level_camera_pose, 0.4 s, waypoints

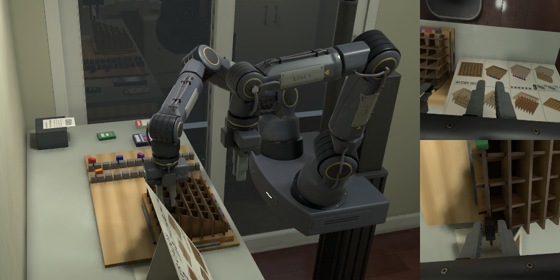R -88 836 1206, 0 100 0, 96 0 29, 22. L 90 642 1051, 0 100 0, 28 0 -96, 14. Base. Camera 987, 2 47 88, 100 -4 0
R478709551500600500596500529022 L523660513500600500528500404014 B500500500

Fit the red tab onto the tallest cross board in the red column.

R478701552
